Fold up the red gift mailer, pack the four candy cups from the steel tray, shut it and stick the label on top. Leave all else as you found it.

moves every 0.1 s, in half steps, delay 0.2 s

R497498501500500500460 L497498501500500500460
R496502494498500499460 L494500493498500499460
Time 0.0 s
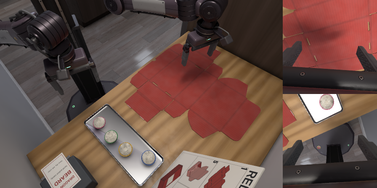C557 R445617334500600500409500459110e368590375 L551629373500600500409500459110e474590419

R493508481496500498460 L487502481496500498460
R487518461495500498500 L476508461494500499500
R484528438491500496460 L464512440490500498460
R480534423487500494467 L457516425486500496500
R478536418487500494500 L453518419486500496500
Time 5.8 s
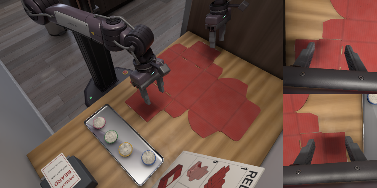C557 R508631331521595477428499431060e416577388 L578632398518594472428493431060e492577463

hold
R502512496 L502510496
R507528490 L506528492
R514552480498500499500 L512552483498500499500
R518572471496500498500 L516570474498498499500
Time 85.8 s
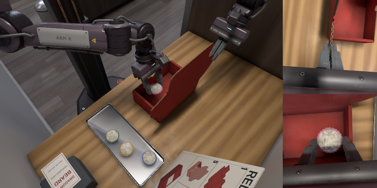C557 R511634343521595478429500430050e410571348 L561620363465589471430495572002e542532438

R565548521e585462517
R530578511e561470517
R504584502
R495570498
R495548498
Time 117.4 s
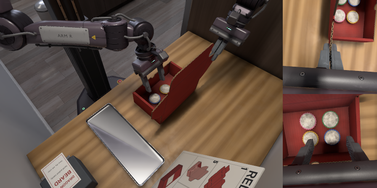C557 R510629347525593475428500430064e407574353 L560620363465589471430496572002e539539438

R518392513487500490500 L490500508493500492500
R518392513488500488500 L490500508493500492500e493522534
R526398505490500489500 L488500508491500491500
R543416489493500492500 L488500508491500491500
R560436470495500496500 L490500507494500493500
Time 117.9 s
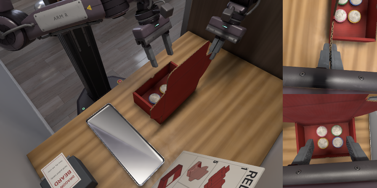C557 R515602350534588466429500430064e410572351 L559620365470589466430504571002e538543447

R574458454 L494500504495500496500
R571484451 L495500502497502497500
R550518463
R520536480
R492528503
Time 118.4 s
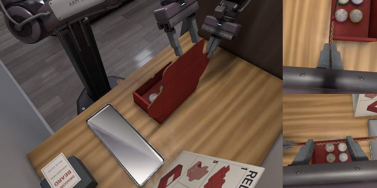C557 R532588342537585462429500430064e426566351 L558620366475589461431511571002e537546455

R475514521
R466510531
R465516533
R466522531 L497500501500498500500
R466532531
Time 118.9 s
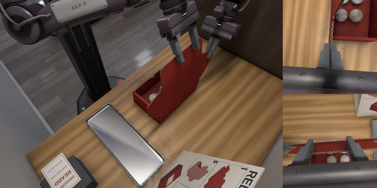C557 R532594344537585462429500430064e424567350 L557620366475589461431512572002e537546456

R463548534
R466562531 L501498498
R475570521
R485570509
R496562498e505492489
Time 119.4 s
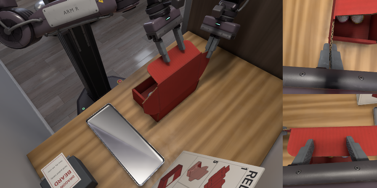C557 R523604352538584462428501430064e417569347 L557620366475588460431513572002e537547456

R504552491
R507542490
R507532490
R508522486
R503512488
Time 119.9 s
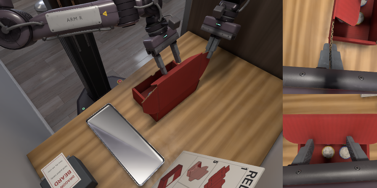C557 R523618352537585461429499430064e417567344 L557620366475588460431512571002e537546456

R486500496
R463486505
R436472510
R421464504498492499500
R422466484497470503500
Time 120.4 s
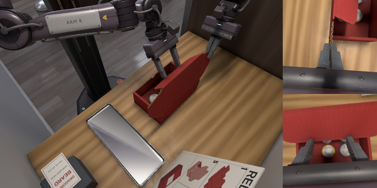C557 R522620351537585462429500430064e415567344 L558620366475589461431512571002e537546456

R433474465496452505500
R445482451494442504500
R455488444494438504500e435496497
R459490442494436504500e455484482
R460490442494436504500e469474466
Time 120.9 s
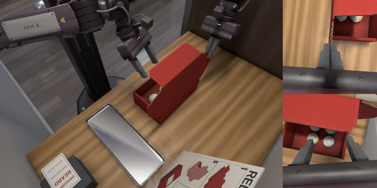C557 R503612345546585473455496411064e391569341 L557620366475589461431512571002e537546456

R467490443493438506500
R481488441493438506500
R501488439496436505500
R513490438496436505500
R517490438493436506500
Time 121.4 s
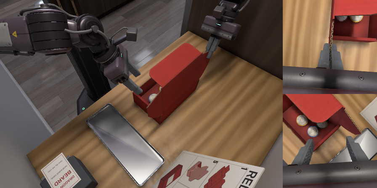C557 R494609327551586501521488403064e385560329 L557620366475589461431512571002e537546456

R521500448494442504500e572450454
R528526467497456503500e571458469
R528544482497470503500
R522540499
R513526506498498499500
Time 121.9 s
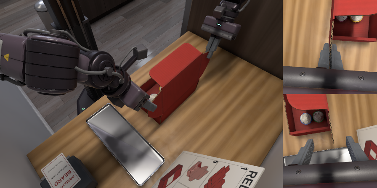C557 R500611314543588521565487425064e400550320 L557620366475589461431512571002e537546456

R502512505
hold
hold
hold
R500504504500502500460
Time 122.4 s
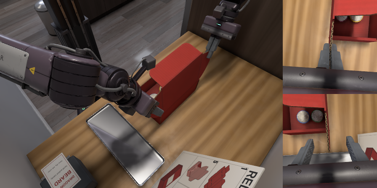C557 R504617314541588523570486430064e405551321 L557620366475589461431512571002e537546456

R502510505498504499460
R499512506498504499460
R499510506499502497460
R498504504501502498460
R497500501500502500468
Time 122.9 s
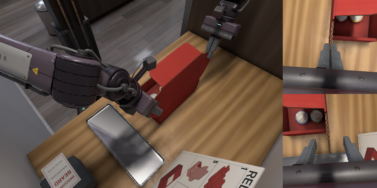C557 R505619314542588521568485428046e405552321 L557620366475589461431512571002e537546456

hold
hold
R499498502501502498500 L494500504499494502500
R497498503499508497500 L493500506497488501500
R494498508500520496500 L490500507497476503500
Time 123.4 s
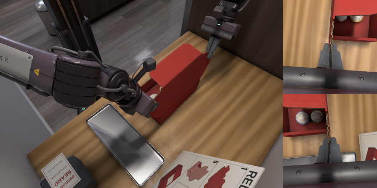C557 R505620315542588521567485427002e404552322 L557620366476589460431513571002e537546456

R491500511502532495500 L485500509496464505500
R488502517503542493500 L480502511494454504500
R489502519505550494500 L478502510493446506500
R492500523505556494500 L476502509493442506500
R494502523506560492500 L476502504491438505500
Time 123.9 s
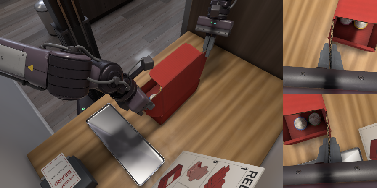C557 R503621317550586510544485411002e393558326 L555620368489586450411514544002e531552472

R496504524506562492500 L475504502493438506500
R500502524506560492500 L476502500493442506500
R503502523507560494500 L477502498493444506500
R504502524507560494500 L477504494495442506500
R507502523505560494500 L477502492495442506500
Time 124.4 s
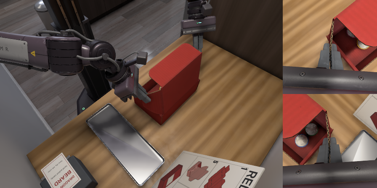C557 R502621323555583487493489401002e385565335 L549621369513583445401510492002e523556482

R510502522506558492500 L479502493493444506500
R511500520505552494500 L480502491493450506500
R510500516504544495500 L484500491496458505500
R508500510504532495500 L489500491497468503500
R505500509502522496500 L492500494497480503500
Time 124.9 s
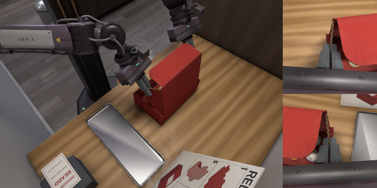C557 R504622328545581463440497420002e389569341 L544621367536581454419502441002e513564481

R500500509496510494500 L490502498495490498500
R493504510491502491500 L489506504491496491500
R490508513486498487500e507470455 L485510509486502487500
R489512515481498483500 L483514512483502484500
R488518517479500479500 L481518513480502480500e521484503
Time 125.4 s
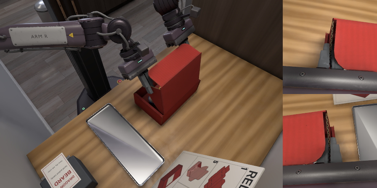C557 R505622331542578454426501433002e394568338 L542622366545578457431499427002e514564479

R485520518477500478500 L480522515477502478500e508496497
R484522517474498479500 L482524516478502477500
R485522513474498479500 L484524515478502477500
R489520510480498482500 L486520511480500480500
R492514507484500486500 L489516510487500485500
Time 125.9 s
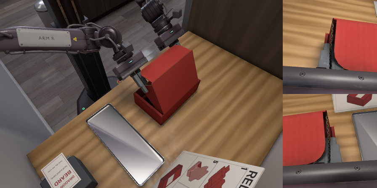C557 R501628335557556439426502433002e406561331 L538628370559556442431498428002e516563481

R493510506489500491500 L490510507491500491500
R496506505492500494500 L494506504494500495500
L496504500
hold
hold
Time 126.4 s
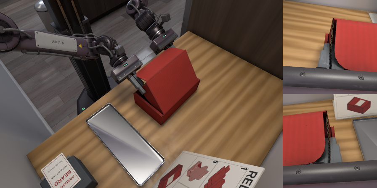C557 R499631336562543434427502432002e409564335 L536631372565542436430498428002e512566479

hold
Le486506507
Le467512516
Le457516518
Le455516517
Le451514515
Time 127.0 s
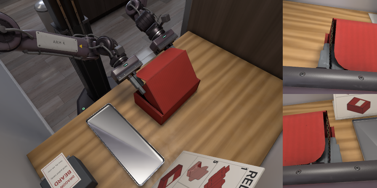C557 R499632336562542434427502432002e409564336 L536631372565542436431498428002e508567481

Le448514514
Le447514511
Le459510508
hold
hold
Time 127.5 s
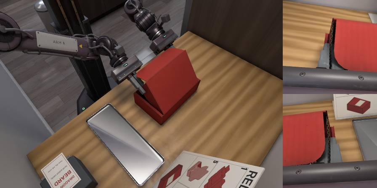C557 R499632336562542434427502432002e409564336 L536631372565542436430498428002e494571485

hold
Re489510510
Re470522522
Re463526529
Re464526532
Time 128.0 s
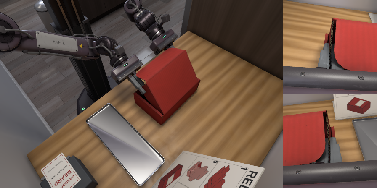C557 R499632336562542434427502432002e406566338 L536631372565542436431498428002e492572486

Re465524534
Re466522537
Re468522541
Re471520544
Re472518547
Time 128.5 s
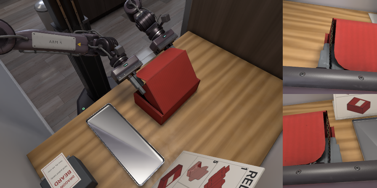C557 R499632336562542434427502432002e398572345 L536631372564542436430498428002e492572486

Re475516546
hold
Re496504514
hold
R497500501
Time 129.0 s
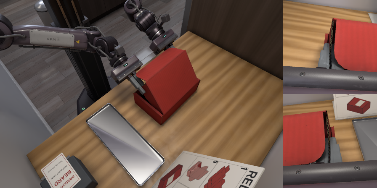C557 R499632336562542434427502432002e391576356 L536631372564542436430498428002e492572485

hold
R497498501500500500514
R497498501500500500511
hold
hold
hold
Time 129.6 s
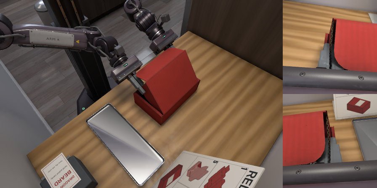C557 R499632336562542434427502432005e390576357 L536631372564542436431498428002e492572485

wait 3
R497498503
R491494509
R482488516
R461482518
R446476513
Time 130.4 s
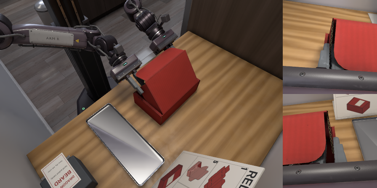C557 R498631337562542434427502432013e390576357 L536631372564542436430497428002e492572485

R450460495501492503500
R463444481504484506500e441464436
R477430483505480509500e446454429
R493424497504476511500e454454437
R515434516506472511500e475462449
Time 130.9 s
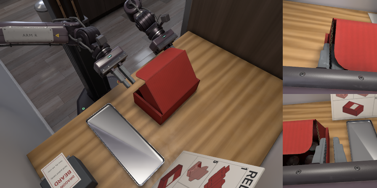C557 R487620337566546440432501426013e377571349 L536631372564542436430498428002e492572485

R534454531506470511500
R553474544506472511500
R566492552506472511500
R571500557506472511500
R568502553506474511500
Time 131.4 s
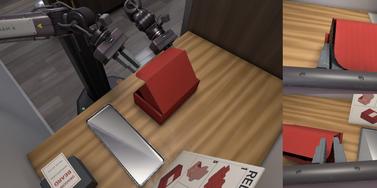C557 R498607346574557464457499410013e375564337 L536631372564542436430498428002e492572485

R562516537507478510500e548514506
R554528520506484507500
R536528503503490503500
R516522494
R504512495
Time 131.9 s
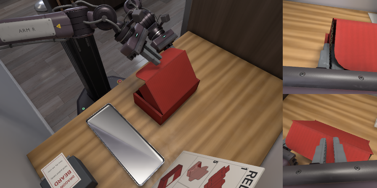C557 R513611354574564479473499404013e386568339 L536631372564542436430498428002e492572485

R501504498
L499500502500500500500
hold
L499498502500500500514
L499498502500500500511
hold
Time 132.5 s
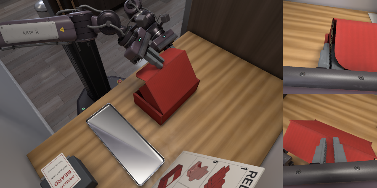C557 R514614353574564480474500403013e387568340 L536631372564542436430498429002e492572485

hold
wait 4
L497498501
L490494508
L483488519
L486482540
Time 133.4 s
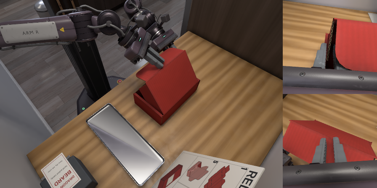C557 R514614353574564480474500403013e387568340 L536631372564542436430498428013e492572486

L496474553502500501500
R497502503 L518466537511504509500
R495504502 L537458510521510516500
R494506504 L539450491528512520500
R490508507 L529448480531512523500
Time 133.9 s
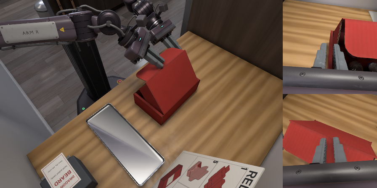C557 R514613353574564480474500403013e387568340 L535625382562547437429498429013e495566496

R490510508 L519454478528512520500
R487512509 L512464479526510516500
R486514511 L503474470525510518500
R483516512 L488492453527510519500
R483518512 L474508436530512520500
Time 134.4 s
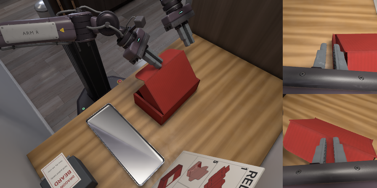C557 R513616355574564480474500403013e386568340 L543613377545572447422502437013e508560495

R483520512 L464516424529512522500
R486520511 L458520424529512522500
R487518509 L454528428528512520500
R490516508 L451536443523512517500
R491512505500502500500 L454552470513508510500
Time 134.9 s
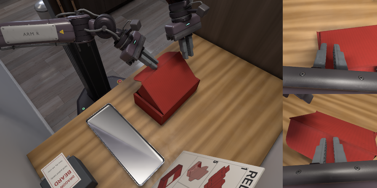C557 R509620358574564480474500403013e385569341 L537615360524591465416502446013e498576460

R494506504 L463558494
R498502505 L477546507500500500500
L486528507
hold
L497502503
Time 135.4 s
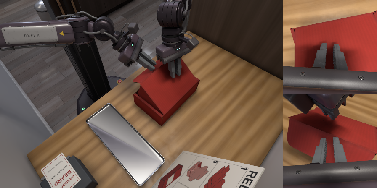C557 R508623359574564479473500404013e384569342 L527628352515596475413501451013e498575449

hold
hold
R496492500 L498502499
R492488503500498500500 L497504497
R483498514 L497504497500498500500
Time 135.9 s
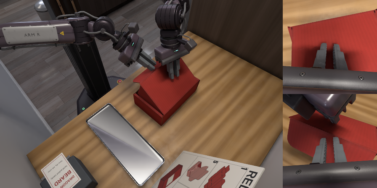C557 R508623359574564479473500404013e384569342 L526630352515596475413500451013e499575450

R471510524e489498499
R469516530
R474520528
R484530517
R497538503
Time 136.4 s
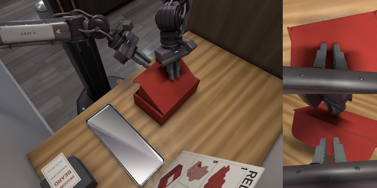C557 R503624363574564480474500403013e381569342 L526630351515596475413500450013e499575449

R511542490
R519538482
R520530480
R518520480
R515514481
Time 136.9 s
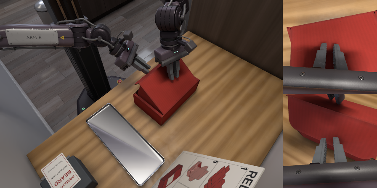C557 R503634363574564480474500403013e383571345 L526630351515596475413500450013e499575449

R514510484
R512508488 L497500503
R508506493 L496502505
R501506498 L495506506
R496506505e504498495 L492508507
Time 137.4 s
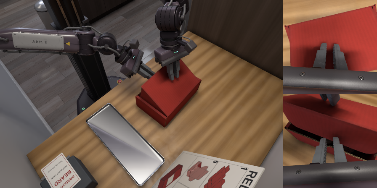C557 R508638358574564480474500403013e386571345 L526630351515596475413500450013e499575450

R491504509 L491510509
R489500510 L491512509
R488498512 L491516509
R491496511 L493514510
L494510508
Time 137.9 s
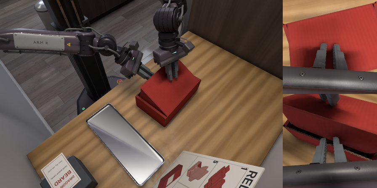C557 R506640359574564480474500403013e386571345 L525632352515595474413500450013e499575451

hold
hold
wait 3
R498500504
R500500504
hold
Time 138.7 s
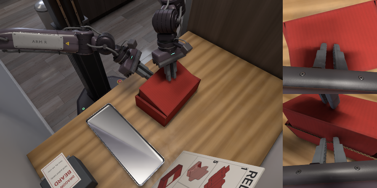C557 R505640361574564480474500403013e386571345 L524634353515596474413500450013e500575452

hold
hold
R494496504 L504504502502496501500
R490492508 L508504501502490501500
R485488513 L508504501
R481484513500502500500 L501506503
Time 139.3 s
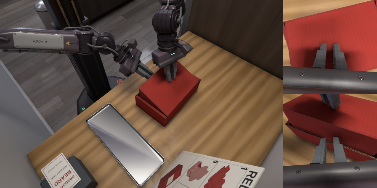C557 R505639361574564480474500403013e386571346 L524634353515596475414500449013e500575452

R478484505500506500500 L496512505
R479486497501510503500 L495518506
R482490492501512503500 L495520506
R484492486501512503500 L495520506
R485492484501512503500 L495522506
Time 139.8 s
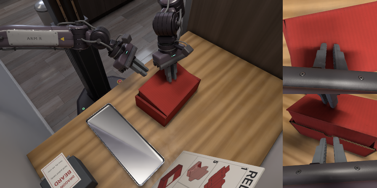C557 R500636363572565477469500405013e381571346 L525637354516596476416500446013e501575453

R487492485502512501500 L496522505
R487494485499512502500 L498518504
R487494485499512502500 L498512504e512496497
R487494485501512503500 L498510504e511496496
R488494483501512503500 L499506502
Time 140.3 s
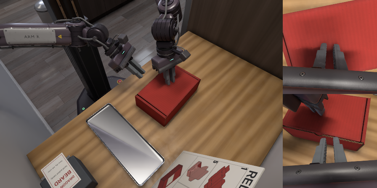C557 R496634358568567470459500409013e380571347 L524642354516596476415500447013e502575453

R488494483501512503500 L499504502
R488494483501512503500 L499502502
R488494483501512503500 L499492502
R488494483502512501500 L501480503
R487494485502512501500e503498497 L510460498500506500500
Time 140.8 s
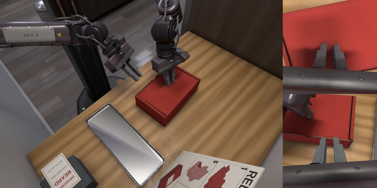C557 R493633353562569463448500415013e379571347 L524643355516596476415500447013e503574453

R486494487501512503500 L522448495502514501500
R491496491499508502500 L535448490502522501500
R494498493499504502500 L547456488504530502500
L551464488505532502500
R498498499500502500500 L549468489505528502500
